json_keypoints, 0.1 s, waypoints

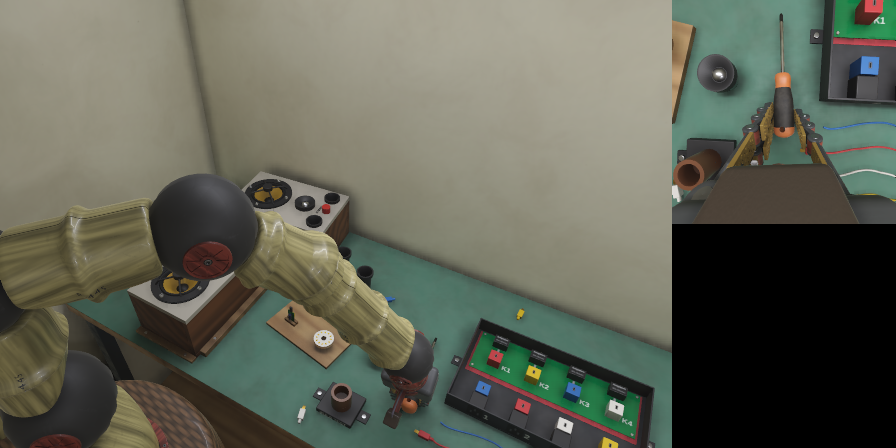R 500 -274 28, 34 6 -94, 20 -98 1, 32. Base. Camera -30 -477 954, 61 45 -65, 59 -81 0
{"arm": {"points": [459.3, -281.6, 140.6, 495.0, -248.5, 27.8, 505.6, -299.9, 28.3]}, "base": [0.0, 0.0, 0.000]}

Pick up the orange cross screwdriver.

{"arm": {"points": [459.4, -282.8, 141.0, 498.1, -264.4, 28.4, 502.3, -284.0, 28.5]}, "base": [-0.1, -0.1, 0.000]}
